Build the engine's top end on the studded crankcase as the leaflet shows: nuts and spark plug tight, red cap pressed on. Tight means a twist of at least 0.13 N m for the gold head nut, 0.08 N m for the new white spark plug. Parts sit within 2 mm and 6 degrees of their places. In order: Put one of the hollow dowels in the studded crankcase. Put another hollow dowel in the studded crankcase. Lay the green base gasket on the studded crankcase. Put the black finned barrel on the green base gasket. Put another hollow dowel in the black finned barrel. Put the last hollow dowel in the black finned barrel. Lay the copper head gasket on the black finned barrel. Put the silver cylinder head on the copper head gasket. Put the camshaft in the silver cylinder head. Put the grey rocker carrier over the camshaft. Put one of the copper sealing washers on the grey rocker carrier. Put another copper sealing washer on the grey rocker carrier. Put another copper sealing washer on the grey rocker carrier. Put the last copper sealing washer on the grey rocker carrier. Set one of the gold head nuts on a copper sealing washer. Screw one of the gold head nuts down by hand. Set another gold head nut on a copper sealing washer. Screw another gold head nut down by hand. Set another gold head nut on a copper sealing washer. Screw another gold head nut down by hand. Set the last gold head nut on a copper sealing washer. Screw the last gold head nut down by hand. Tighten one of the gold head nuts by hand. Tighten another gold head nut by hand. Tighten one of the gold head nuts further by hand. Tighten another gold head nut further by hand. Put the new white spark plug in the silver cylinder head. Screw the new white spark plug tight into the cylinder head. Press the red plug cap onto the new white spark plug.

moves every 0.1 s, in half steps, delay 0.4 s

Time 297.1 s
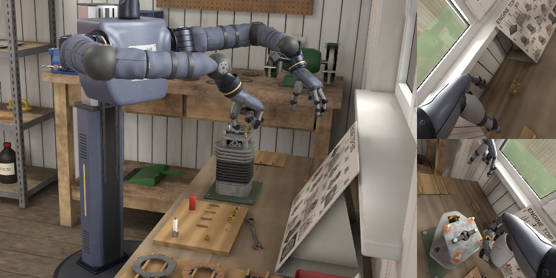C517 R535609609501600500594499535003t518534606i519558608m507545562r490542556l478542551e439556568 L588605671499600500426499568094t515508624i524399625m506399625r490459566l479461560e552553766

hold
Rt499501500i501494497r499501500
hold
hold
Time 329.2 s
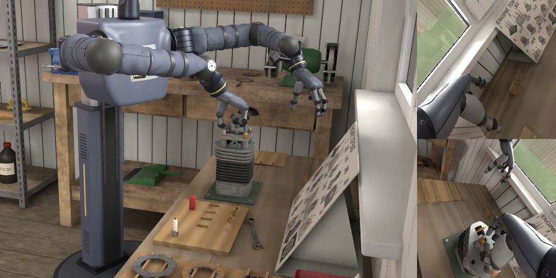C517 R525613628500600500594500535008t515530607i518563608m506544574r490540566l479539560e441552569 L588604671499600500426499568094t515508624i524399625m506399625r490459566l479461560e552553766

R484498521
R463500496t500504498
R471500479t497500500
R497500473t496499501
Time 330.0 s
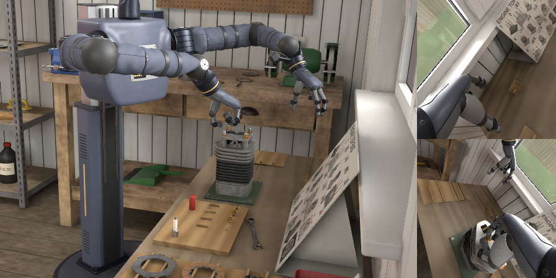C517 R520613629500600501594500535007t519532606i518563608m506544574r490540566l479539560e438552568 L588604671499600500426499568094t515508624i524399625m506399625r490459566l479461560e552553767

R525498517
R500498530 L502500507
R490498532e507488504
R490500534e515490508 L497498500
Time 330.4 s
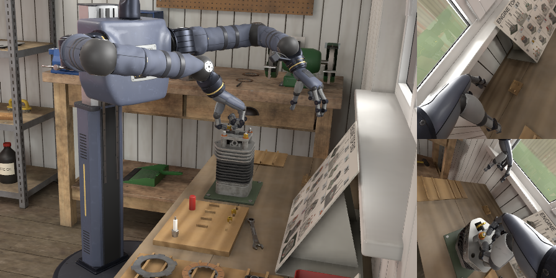C517 R525613625500600500594500535007t518531607i518563608m506544574r490540566l479539560e440553568 L588605670499600500426499568094t515508624i524399625m506399625r490459566l479461560e552553766

R476500527t507500499
R454500515 L499500507
R469498499t510501499
R499498480t502500500
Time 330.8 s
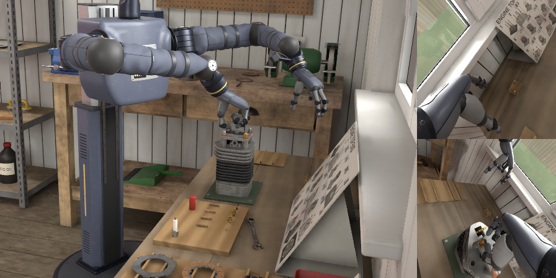C517 R526613628500600499594500534007t509531607i518563608m506544574r490540566l479539560e442551570 L589605670499600500426499568094t515508624i524399625m506399625r490459566l479461560e552553766

R510502468 L500500494
R508504461t498500500
R521504473
R537502501 L498498496
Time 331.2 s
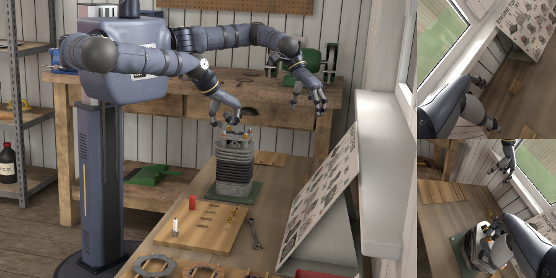C517 R520612630500600500594500535007t519531606i518563608m506544574r490540566l479539560e438552568 L588605672499600500426500568094t515508624i524399625m506399625r490459566l479461560e552553767

R525498520
R500498527 L502500504
R492498530
R490498534t505500500
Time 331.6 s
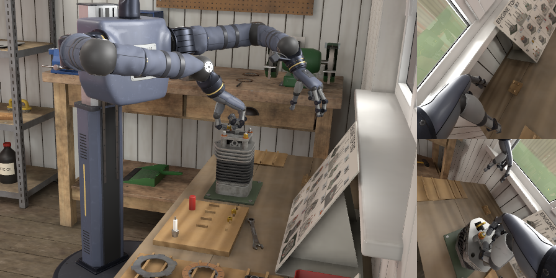C517 R525613625500600500594500535007t518532606i518563608m506544574r490540566l479539560e440552569 L588605670499600500426499568094t515508624i524399625m506399625r490459566l479461560e552553766

R475500528
R454500515t511500500e471492487
R466498502t513500500 L498498509
R499496480t503500500
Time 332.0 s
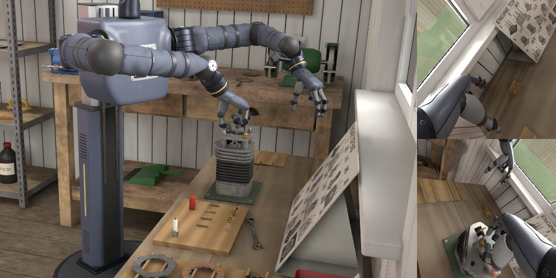C517 R526613628500600500594500534007t509531606i518563608m506544574r490540566l479539560e442552570 L588605670499600500426499568094t515508624i524399625m506399625r490459566l479461560e552553766

R510502468t498500500 L501500496
R509502460
R526502465i499501500
R548502473i499501500 L500502492
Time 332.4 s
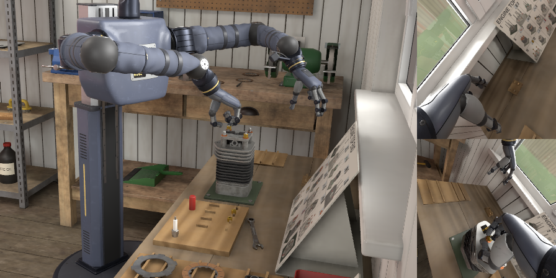C517 R520612630500600500594500535007t521531606i518562608m506544574r490540566l479539560e438551568 L588604672499600500426500568094t515508624i524399625m506399625r490459566l479461560e552553767

R535502488 L501504487
R500502518
R489496533 L499498507
R492496539 L498496509
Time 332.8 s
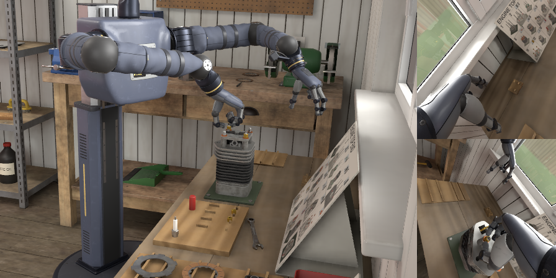C517 R525612626500600499594500535007t518531606i518563608m506544574r490540566l479539560e440552569 L588604672499600500426500568094t515508624i524399625m506399625r490459566l479461560e552553767

R490498526t506501499 L500498506
R481500510t509501498
R485498502t510502498
R495496493t508502498e491492498
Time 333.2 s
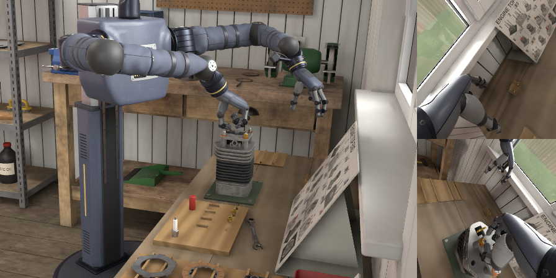C517 R525613629500600499594500534008t509530607i518563608m506544574r490540566l479539560e442552570 L588605670499600500426499568094t515508624i524399625m506399625r490459566l479461560e552553766

R501500490t502500500
R501502493t499500501 L500500494
hold
hold
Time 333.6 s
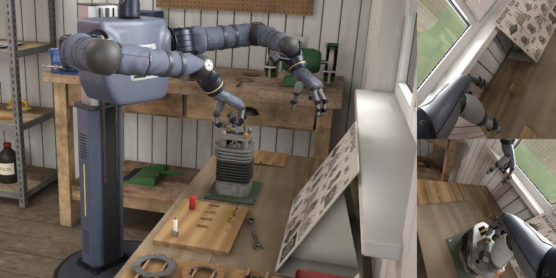C517 R523612629500600500594500535007t519532606i518563608m506544574r490540566l479539560e440551569 L588605672499600500426500568094t515508624i524399625m506399625r490459566l479461560e552553767

hold
R500500500
R500494497t499497500i499503500
R499480499
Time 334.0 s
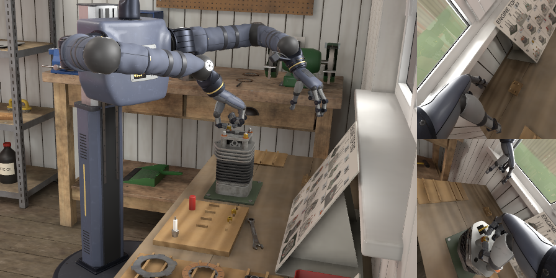C517 R523613628500600500594500535007t518532606i518563608m506544574r490540566l479539560e440551569 L588605671499600500426499568094t515508624i524399625m506399625r490459566l479461560e552554766

R500462497500502500500
R499448486500506500500 L499500501
R501448463500512500500t500499500
R504470433500524500500
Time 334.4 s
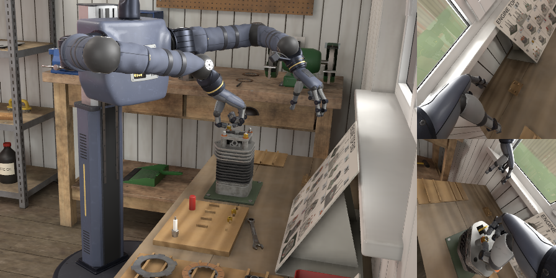C517 R523611628500600500594500535010t517530606i517565608m506544574r490540566l479539560e439550569 L589605671499600500426499568094t515508624i524399625m506399625r490459566l479461560e552554766

R504496412500532500500e465494488
R505512402500534500500e465500488
R505524408500532500500
R504544418500530500500
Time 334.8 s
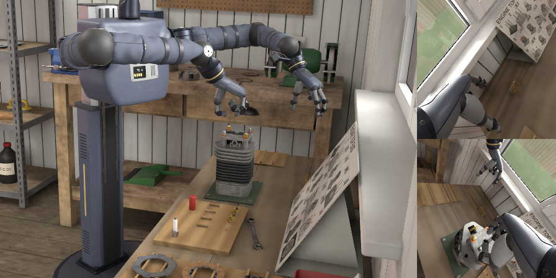C517 R524601620500600500597500524011t517528606i517566608m506544574r490540566l479539560e435546567 L588605671499600500426499568094t515508624i524399625m506399625r490459566l479461560e552554766

R503560425500526500500
R502574435500522500500
R501582445497520500500e498538496
R502584450497520500500e506534500
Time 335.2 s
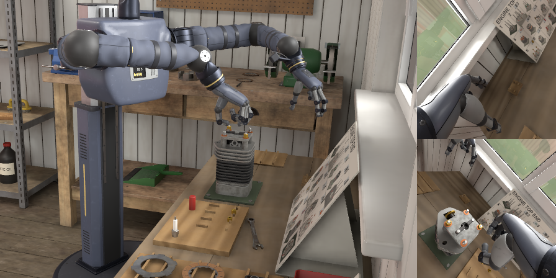C517 R525607600500600501600500500012t517528606i517566608m506544574r490540566l479539560e428549565 L588605671499600500426499568094t515508624i524399625m506399625r490459566l479461560e552553766

R503584452499520499500
R503584449500518500500
R502582450500516500500
R500578455499516499500
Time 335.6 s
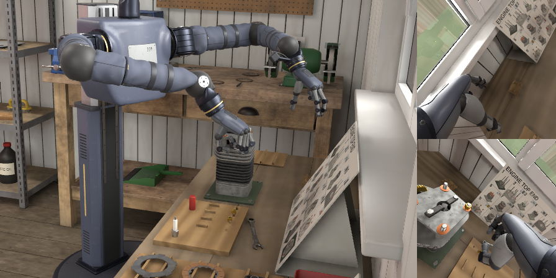C517 R525625586500600500599500483012t517528606i517566608m506544574r490540566l479539560e427557564 L588605671499600500426499568094t515508624i524399625m506399625r490459566l479461560e552553766

R501566466499514499500
R502550480e510526507
R501532493e504512504
Re501504501
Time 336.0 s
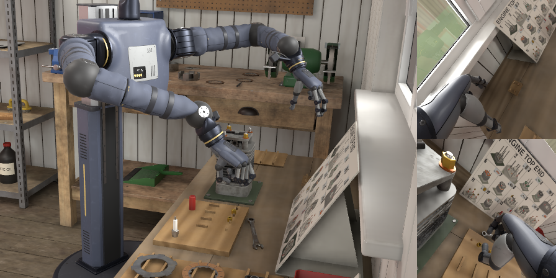C517 R526643575499600500596501471012t517528606i517566608m506544574r490540566l479539560e429568564 L588605671499600500426499568094t515508624i524399625m506399625r490459566l479461560e552554767

R500502500500502500500
hold
hold
R499510501
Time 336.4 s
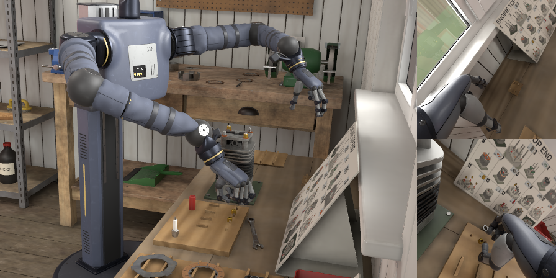C517 R526651573500600500595500468012t517528606i517566608m506544574r490540566l479539560e430571565 L588605671499600500426499568094t515508624i524399625m506399625r490459566l479461560e552553766

R499520501500500497500
R500524500
R499522499
R500518500
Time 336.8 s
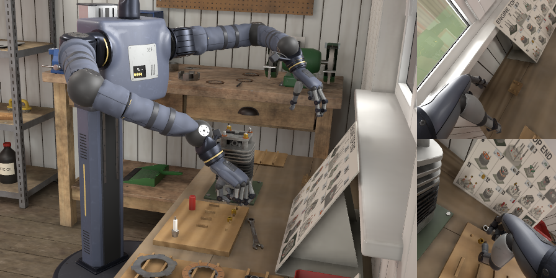C517 R526651573500600500594500467012t517528606i517566608m506544574r490540566l479539560e430572565 L588605671499600500426499568094t515508624i524399625m506399625r490459566l479461560e552553766

R500516500
R500510500
hold
hold
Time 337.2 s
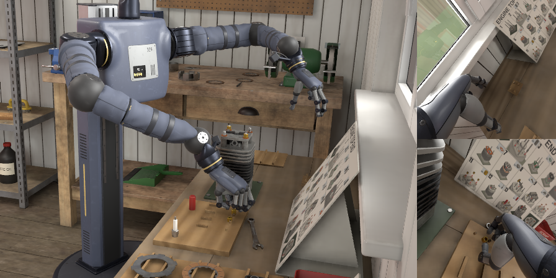C517 R526656573501600500594499467012t517528606i517566608m506544574r490540566l479539560e430575566 L588605671499600500426499568094t515508624i524399625m506399625r490459566l479461560e552553766

Rt500504500i500496500
Rt500505500i500495500
hold
Ri500495500
Ri500495500
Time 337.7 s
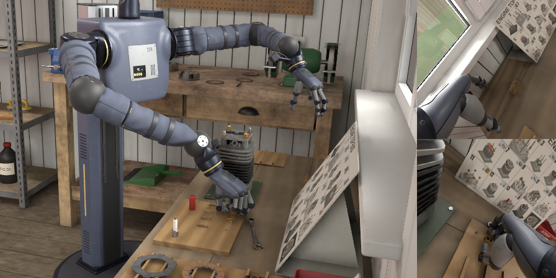C517 R526658573501600500594499467011t517529606i517565608m506544574r490540566l479539560e431576566 L588605671499600500426499568094t515508624i524399625m506399625r490459566l479461560e552553766

Rt500501500
Rt500499499i500499499
R500500500t501502498i501498498m500500498r500500498l500500498
Rt501503498i501497498m500500497r500500497l501500497
